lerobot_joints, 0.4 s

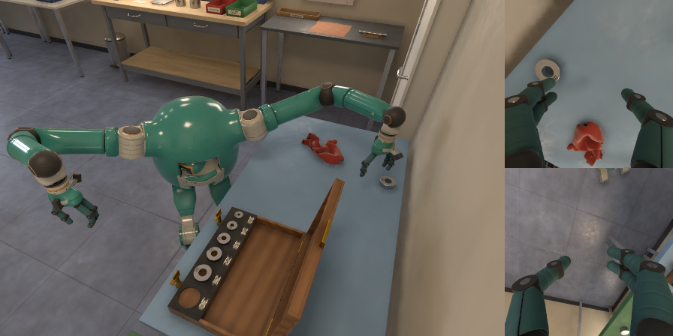R joints 125 115 -70 118 115 -103 -37, 385 -396 164, 1 1 -100, 30 95 1, 53, tips 0 -36 145, 12 34 147, -12 35 146. L joints 117 122 -83 80 -75 98 -96, 372 646 126, 0 -1 -100, 15 -99 1, 97, tips 0 58 146, 12 -57 147, -12 -56 147. Torso joints 323. Base. Camera 1104 -33 931, -72 19 -67, 25 97 0
{"right_j1.pos": 125.1, "right_j2.pos": 114.9, "right_j3.pos": -70.3, "right_j4.pos": 118.0, "right_j5.pos": 114.6, "right_j6.pos": -102.8, "right_j7.pos": -37.2, "right_grip.pos": 42, "right_thumb_x.pos": 0.0, "right_thumb_y.pos": -35.8, "right_thumb_z.pos": 145.4, "right_index_x.pos": 11.5, "right_index_y.pos": 34.5, "right_index_z.pos": 146.8, "right_middle_x.pos": -11.5, "right_middle_y.pos": 34.7, "right_middle_z.pos": 146.1, "left_j1.pos": 117.4, "left_j2.pos": 122.1, "left_j3.pos": -83.1, "left_j4.pos": 79.6, "left_j5.pos": -75.1, "left_j6.pos": 98.0, "left_j7.pos": -96.2, "left_grip.pos": 77, "left_thumb_x.pos": 0.0, "left_thumb_y.pos": 57.8, "left_thumb_z.pos": 145.8, "left_index_x.pos": 11.5, "left_index_y.pos": -56.7, "left_index_z.pos": 146.9, "left_middle_x.pos": -11.5, "left_middle_y.pos": -56.5, "left_middle_z.pos": 146.9, "t1.pos": 322.6, "forward.pos": 0.0, "left.pos": 0.0, "turn_left.pos": 0.0}

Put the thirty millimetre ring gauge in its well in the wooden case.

{"right_j1.pos": 125.0, "right_j2.pos": 114.9, "right_j3.pos": -70.3, "right_j4.pos": 118.0, "right_j5.pos": 114.6, "right_j6.pos": -102.8, "right_j7.pos": -37.2, "right_grip.pos": 42, "right_thumb_x.pos": 0.0, "right_thumb_y.pos": -36.1, "right_thumb_z.pos": 145.4, "right_index_x.pos": 11.5, "right_index_y.pos": 34.8, "right_index_z.pos": 146.7, "right_middle_x.pos": -11.5, "right_middle_y.pos": 34.9, "right_middle_z.pos": 146.1, "left_j1.pos": 111.9, "left_j2.pos": 116.4, "left_j3.pos": -88.2, "left_j4.pos": 57.7, "left_j5.pos": -72.9, "left_j6.pos": 93.1, "left_j7.pos": -114.6, "left_grip.pos": 78, "left_thumb_x.pos": 0.0, "left_thumb_y.pos": 58.1, "left_thumb_z.pos": 145.8, "left_index_x.pos": 11.5, "left_index_y.pos": -57.1, "left_index_z.pos": 146.8, "left_middle_x.pos": -11.5, "left_middle_y.pos": -56.8, "left_middle_z.pos": 146.9, "t1.pos": 322.6, "forward.pos": 0.0, "left.pos": 0.1, "turn_left.pos": 0.0}
